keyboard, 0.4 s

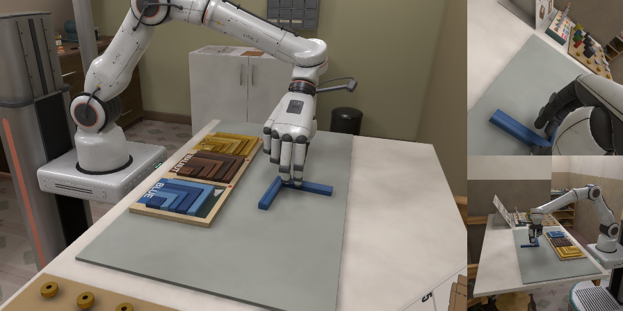R 155 427 814, 0 100 0, -41 0 -91, 26, tips 21 43 177, 34 90 178, 9 90 178, -14 57 94, -30 56 84. Base. Camera 472, 0 42 91, 100 0 0

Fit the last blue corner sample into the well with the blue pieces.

> a1 f16
